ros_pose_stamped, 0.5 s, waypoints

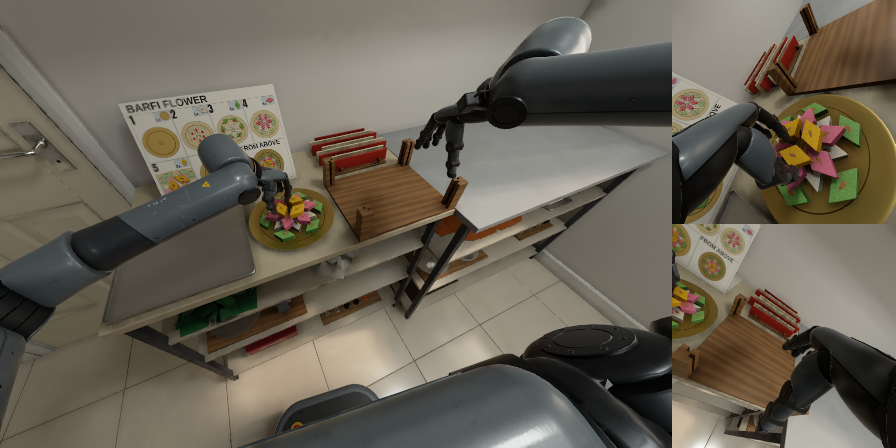R 498 -346 229, 0 0 -100, 100 0 0, 96, tips 17 -13 122, 29 106 123, 6 107 125, -18 107 121. L 615 16 71, 0 1 -100, -80 60 1, 23, tips 16 -18 124, 26 -70 125, 6 -44 66, -13 -42 59. Camera 126 -20 499, 65 -17 -74, -25 -97 0
right_pose: {position: {x: 0.4980, y: -0.3464, z: 0.2291}, orientation: {x: -0.707, y: -0.707, z: 0.000, w: 0.000}}
right_gripper: {position: 0.0960}
right_thumb: {thumb_x: 0.0168, thumb_y: -0.0127, thumb_z: 0.1219}
right_index: {index_x: 0.0291, index_y: 0.1060, index_z: 0.1235}
right_middle: {middle_x: 0.0056, middle_y: 0.1070, middle_z: 0.1246}
right_ring: {ring_x: -0.0180, ring_y: 0.1068, ring_z: 0.1211}
left_pose: {position: {x: 0.6147, y: 0.0161, z: 0.0713}, orientation: {x: -0.450, y: 0.893, z: 0.004, w: 0.001}}
left_gripper: {position: 0.0229}
left_thumb: {thumb_x: 0.0165, thumb_y: -0.0176, thumb_z: 0.1236}
left_index: {index_x: 0.0256, index_y: -0.0700, index_z: 0.1250}
left_middle: {middle_x: 0.0056, middle_y: -0.0439, middle_z: 0.0658}
left_ring: {ring_x: -0.0134, ring_y: -0.0416, ring_z: 0.0587}

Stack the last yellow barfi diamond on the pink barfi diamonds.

right_pose: {position: {x: 0.4979, y: -0.3465, z: 0.2291}, orientation: {x: -0.708, y: -0.707, z: 0.000, w: 0.000}}
left_pose: {position: {x: 0.5765, y: 0.0224, z: 0.1655}, orientation: {x: -0.449, y: 0.893, z: 0.004, w: 0.000}}
left_gripper: {position: 0.0322}
left_thumb: {thumb_x: 0.0165, thumb_y: -0.0124, thumb_z: 0.1236}
left_index: {index_x: 0.0264, index_y: -0.0790, index_z: 0.1250}
left_middle: {middle_x: 0.0056, middle_y: -0.0437, middle_z: 0.0744}
left_ring: {ring_x: -0.0133, ring_y: -0.0404, ring_z: 0.0657}
